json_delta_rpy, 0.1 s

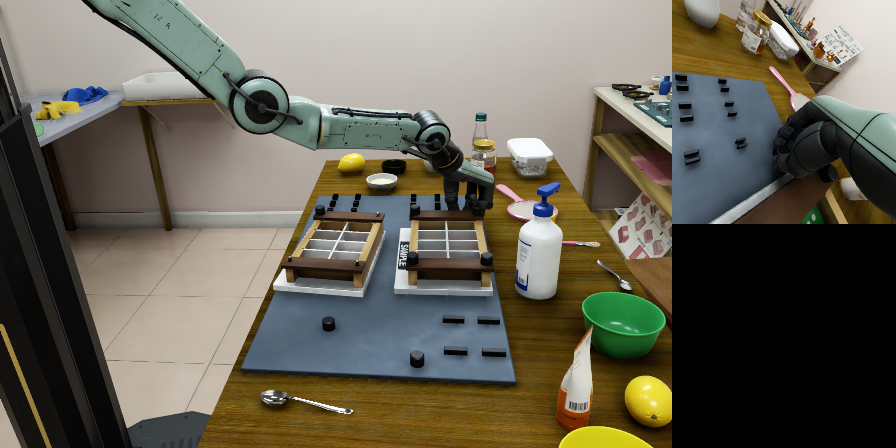R 773 113 32, 0 0 -100, 93 36 0, 15, tips 20 39 150, 32 71 151, 9 74 151, -13 48 79. Base. Camera 306 -961 577, 14 89 -43, 98 -19 -7

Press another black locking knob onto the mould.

{"arm": {"position": {"x": 0.2, "y": -0.4, "z": 0.8}, "grip": 0.00, "thumb": {"thumb_x": 0.9, "thumb_y": 9.1, "thumb_z": -3.7}, "index": {"index_x": -0.4, "index_y": -3.6, "index_z": -1.2}, "middle": {"middle_x": -0.1, "middle_y": -4.3, "middle_z": -2.0}, "ring": {"ring_x": 0.0, "ring_y": 0.0, "ring_z": -2.0}}}
